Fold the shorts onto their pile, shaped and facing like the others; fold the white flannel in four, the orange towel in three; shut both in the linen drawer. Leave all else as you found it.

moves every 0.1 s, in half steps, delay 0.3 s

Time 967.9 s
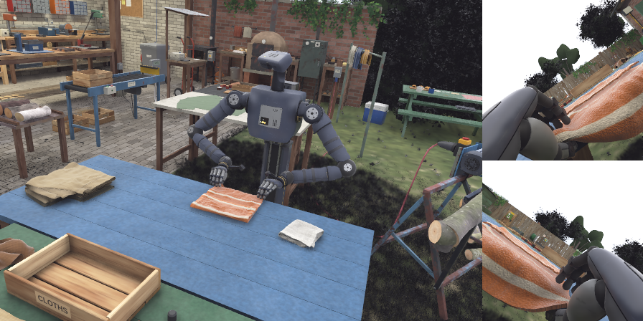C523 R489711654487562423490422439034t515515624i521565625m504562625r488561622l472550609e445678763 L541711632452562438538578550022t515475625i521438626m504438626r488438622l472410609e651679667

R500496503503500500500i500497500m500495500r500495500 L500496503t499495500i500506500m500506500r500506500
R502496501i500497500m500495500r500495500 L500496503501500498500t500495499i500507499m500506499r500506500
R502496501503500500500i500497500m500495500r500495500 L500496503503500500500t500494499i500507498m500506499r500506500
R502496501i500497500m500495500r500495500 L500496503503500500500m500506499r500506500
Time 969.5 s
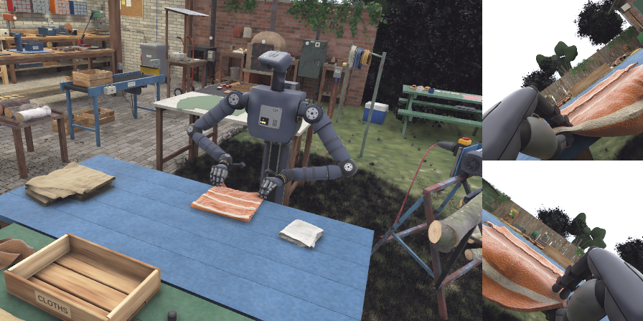C523 R490710655488565425489424436018t515515624i521550625m504547626r488547622l472549609e444677764 L541709633453565439539576551000t515465624i521450626m505451626r488454622l472413610e652678667

R508500503t504536482 L502500501t500520501i500471501m499473501r499464501
R507502505t504535482i497478488 Lt499529501i500466500m500469501r498466500
R505502503t504536482 L502500501t500534501i498469498m500476500r501477498
R505500503 L502502501t500517499i499484498m500485498r501492498
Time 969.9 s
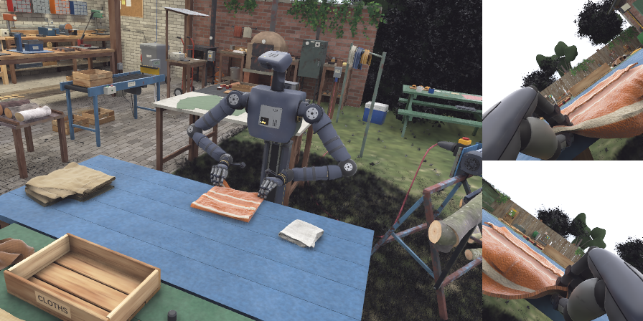C523 R490709655488565425489424436000t516534622i521547624m503543623r488546622l472549609e444677764 L541709633453565439539576551000t516464624i522449626m504449626r487448623l472412609e652678667

R505500503t504536481 L502504501t500505499i499495499r502496498
Rt504536481 L502506501m500496499
L500506503m500499500
L500506503
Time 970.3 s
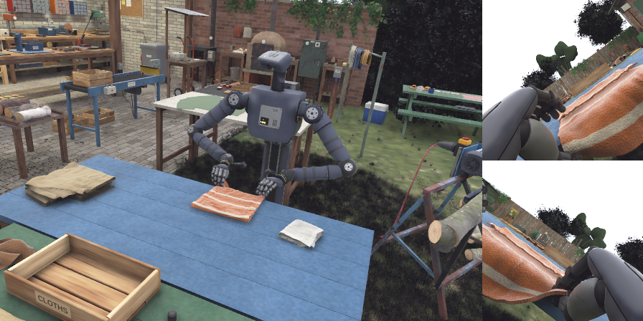C523 R491710656488565425489424436000t516535623i521547625m505544624r488546622l472549609e445677764 L542710633453565439539576551064t515494624i521414625m504417626r487414623l473412610e652678667

L502506501
L502504501
L502504501
L502506501
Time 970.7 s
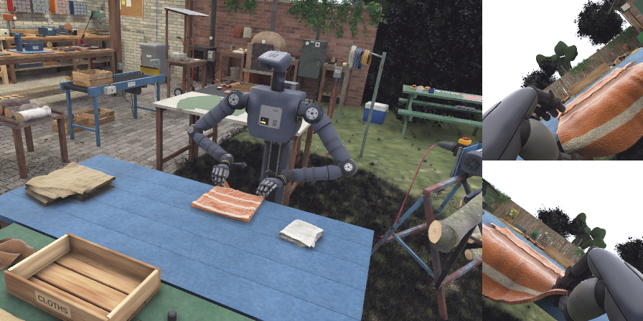C523 R492710656488565425489424436000t516535623i521547625m505544624r488546622l472549609e445678764 L542711634453565439539576551066t515494624i521413625m504413625r488412621l473412610e652678668

L500506503
L500506503e498498496
L502506501
L502506501
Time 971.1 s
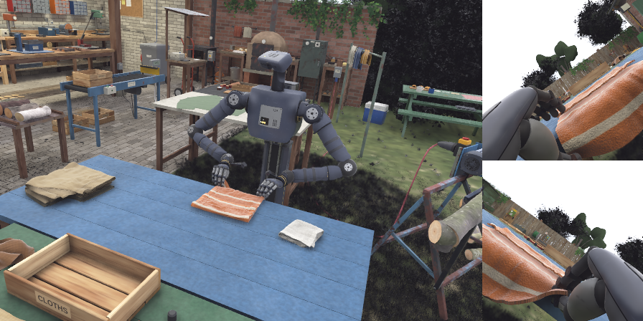C523 R492710656488565425489424436000t516535623i521547625m505544624r488546622l472549609e445678764 L542712634453565439539576551066t515494624i521413625m504413625r488412621l473412610e652678668

L502506501
L502508501
L502510501
L502512501
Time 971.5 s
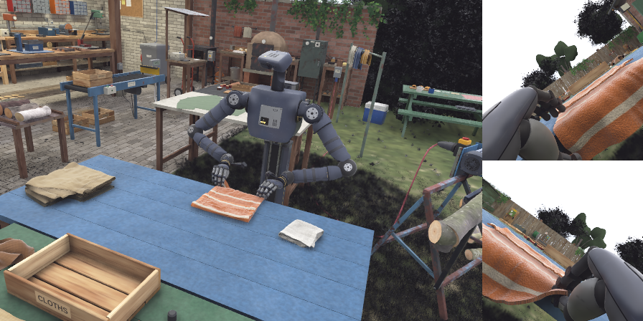C523 R492710656488565425489424436000t516535623i521547625m505544624r488546622l472549609e445677764 L542714634453565439539576551066t515494624i521413625m504413625r488412621l473412610e652678668

hold
L499504502
hold
hold
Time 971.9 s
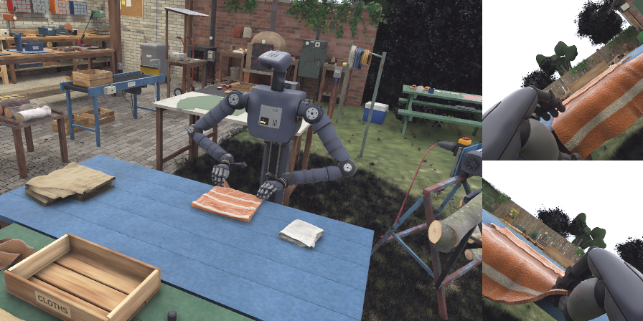C523 R492710656488565425489424436000t516535623i521547625m505544624r488546622l472549609e445677765 L543715634453565439539576551066t515494624i521413625m504413625r488412621l473412610e652679668

hold
hold
hold
L501504498
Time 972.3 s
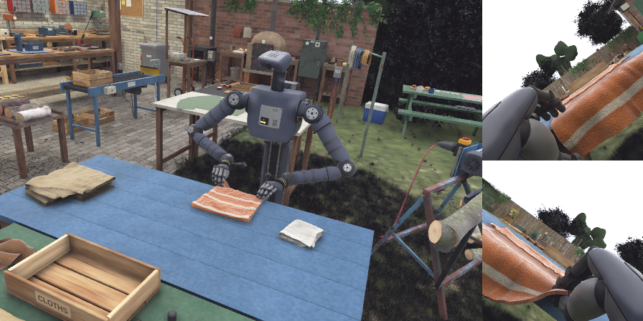C523 R492710656488565425489424436000t516535623i521547625m505544624r488546622l472549609e445677765 L543716635453565439539576551066t515494624i521413625m504413625r488412621l473412610e652679668

L501506498
L500506500
L499506502
L500506500
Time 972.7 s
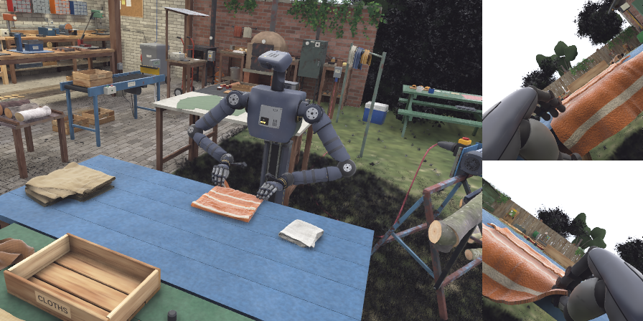C523 R492710656488565425489424436000t516535623i521547625m505544624r488546622l472549609e445677765 L543716634454565439539576551066t515494624i521413625m504413625r488412621l473412610e652679668

L500506500
L500506500
hold
L500504500
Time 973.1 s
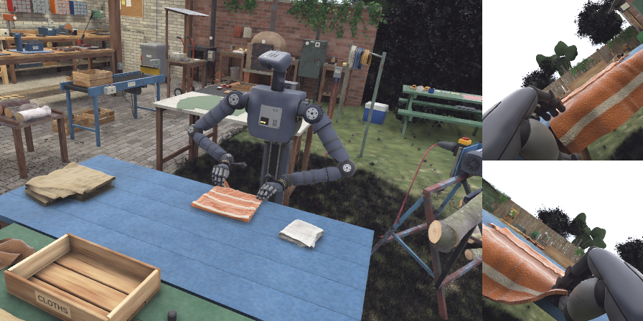C523 R492710656488565425489424436000t516535623i521547625m505544624r488546622l472549609e445677765 L543717634453564439539576551066t515494624i521413625m504413625r488412621l473412610e651680669

Li500502500
hold
Li501502501m500502501
hold
Li501503501
L500504497i500503500m500503500
L497504493
L495502489i500503500
L495504487
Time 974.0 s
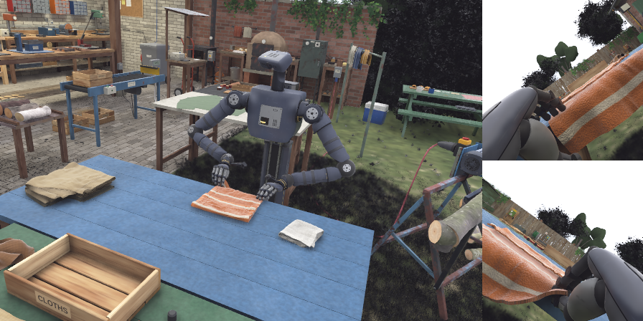C523 R492710657488565425489424436000t516535623i521547625m505544624r488546622l472549609e445677764 L543718635453564439539577551067t515494624i521412626m504412626r488412621l473412610e651680669

L495504487
L495504487i499503500
L495504487
L496504488
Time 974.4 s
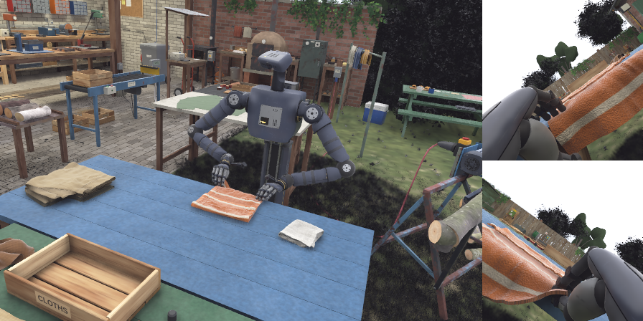C523 R492710657488565425489424436000t516535623i521547625m505544624r488546622l472549609e445677764 L542718633453564439539577551066t515494624i522413626m504413625r488412621l473412610e651680668

L496504488m501503500
L495504487
L495504487
L495504487m500502500
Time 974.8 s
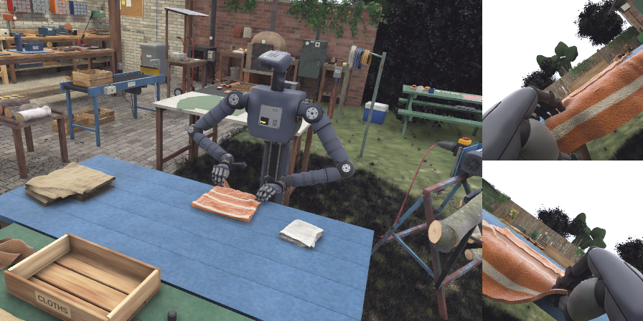C523 R492710657488565425489424436000t516535623i521547625m505544624r488546622l472549609e445677764 L541718631453564439539577551066t515494624i521413626m504413625r488412621l473412610e650680668

L495504489
hold
Lm499501500
Li500501499
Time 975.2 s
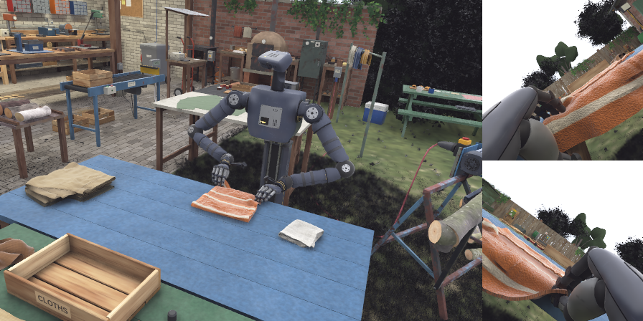C523 R492710657488565425489424436000t516535623i521547625m505544624r488546622l472549609e445677764 L540718628453564439539577551065t515494624i521414625m505414625r488412621l473412610e649680667

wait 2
Li501502500
Li501502501
hold
Lm500502501
L499504494
L497504493
L496504492i499501500m500502500
